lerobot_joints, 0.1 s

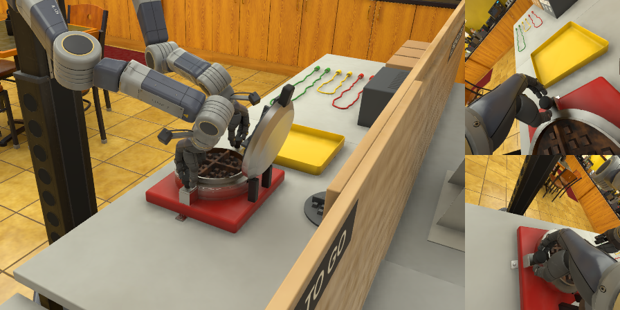R joints 12 62 -82 28 98 -94 -133, 498 -132 904, 0 0 -100, -83 55 0, 34, tips 16 22 124, 24 70 125, 6 72 126, -10 42 58, -22 40 52. L joints -23 34 -6 57 -30 -108 115, 495 123 906, 0 0 -100, 4 -100 0, 35, tips 16 -22 124, 25 -72 125, 7 -72 125, -10 -42 59, -22 -41 53. Torso joints 733. Base. Camera 1046 -930 1484, -42 78 -47, 87 48 3
{"right_j1.pos": 12.3, "right_j2.pos": 62.3, "right_j3.pos": -82.2, "right_j4.pos": 28.3, "right_j5.pos": 97.7, "right_j6.pos": -94.1, "right_j7.pos": -133.0, "right_grip.pos": 35, "right_thumb_x.pos": 16.2, "right_thumb_y.pos": 22.5, "right_thumb_z.pos": 123.9, "right_index_x.pos": 24.0, "right_index_y.pos": 70.4, "right_index_z.pos": 125.2, "right_middle_x.pos": 5.7, "right_middle_y.pos": 71.9, "right_middle_z.pos": 125.5, "right_ring_x.pos": -9.6, "right_ring_y.pos": 42.1, "right_ring_z.pos": 58.0, "right_little_x.pos": -21.6, "right_little_y.pos": 40.5, "right_little_z.pos": 52.4, "left_j1.pos": -23.4, "left_j2.pos": 33.6, "left_j3.pos": -5.8, "left_j4.pos": 56.8, "left_j5.pos": -29.8, "left_j6.pos": -108.0, "left_j7.pos": 115.3, "left_grip.pos": 37, "left_thumb_x.pos": 15.6, "left_thumb_y.pos": -22.0, "left_thumb_z.pos": 123.7, "left_index_x.pos": 24.5, "left_index_y.pos": -72.3, "left_index_z.pos": 125.3, "left_middle_x.pos": 6.8, "left_middle_y.pos": -72.3, "left_middle_z.pos": 125.1, "left_ring_x.pos": -9.9, "left_ring_y.pos": -41.7, "left_ring_z.pos": 58.8, "left_little_x.pos": -21.9, "left_little_y.pos": -41.1, "left_little_z.pos": 52.8, "t1.pos": 733.5, "forward.pos": 0.0, "left.pos": 0.0, "turn_left.pos": 0.0}

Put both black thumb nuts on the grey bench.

{"right_j1.pos": 12.4, "right_j2.pos": 62.3, "right_j3.pos": -82.2, "right_j4.pos": 28.4, "right_j5.pos": 97.7, "right_j6.pos": -94.1, "right_j7.pos": -132.9, "right_grip.pos": 37, "right_thumb_x.pos": 15.6, "right_thumb_y.pos": 21.6, "right_thumb_z.pos": 123.9, "right_index_x.pos": 23.3, "right_index_y.pos": 72.1, "right_index_z.pos": 125.2, "right_middle_x.pos": 5.0, "right_middle_y.pos": 72.3, "right_middle_z.pos": 125.5, "right_ring_x.pos": -9.6, "right_ring_y.pos": 40.1, "right_ring_z.pos": 65.0, "right_little_x.pos": -20.8, "right_little_y.pos": 39.4, "right_little_z.pos": 56.3, "left_j1.pos": -23.3, "left_j2.pos": 33.9, "left_j3.pos": -5.8, "left_j4.pos": 56.3, "left_j5.pos": -29.7, "left_j6.pos": -107.7, "left_j7.pos": 115.3, "left_grip.pos": 37, "left_thumb_x.pos": 14.9, "left_thumb_y.pos": -21.8, "left_thumb_z.pos": 124.4, "left_index_x.pos": 23.8, "left_index_y.pos": -72.1, "left_index_z.pos": 125.3, "left_middle_x.pos": 7.4, "left_middle_y.pos": -72.2, "left_middle_z.pos": 125.2, "left_ring_x.pos": -9.9, "left_ring_y.pos": -40.3, "left_ring_z.pos": 63.7, "left_little_x.pos": -20.8, "left_little_y.pos": -39.5, "left_little_z.pos": 57.4, "t1.pos": 733.5, "forward.pos": -0.1, "left.pos": -0.1, "turn_left.pos": 0.0}
